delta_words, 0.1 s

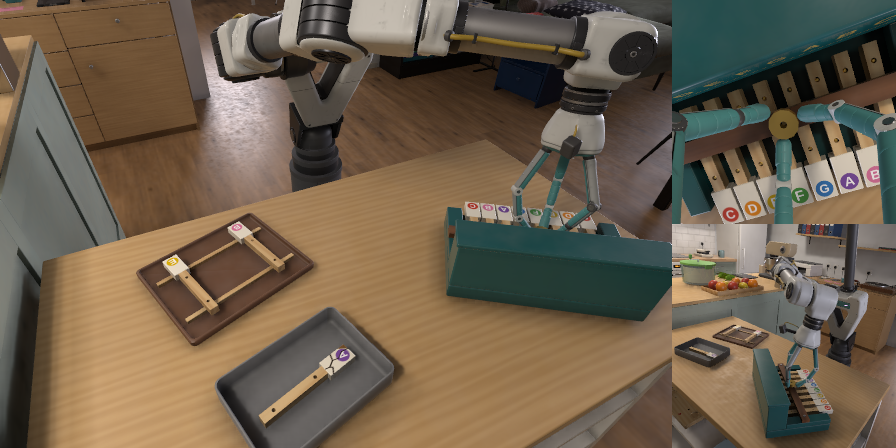R 346 461 522, -3 98 -19, -51 14 85, 29, tips 0 -21 199, 17 11 198, -19 10 199. Base. Camera 536, 0 65 76, 100 0 0

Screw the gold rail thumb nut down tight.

R away 1 tipaway 1 ccw 41 tipleft 8 open 2t500499500i501500500m500501500 B500500500
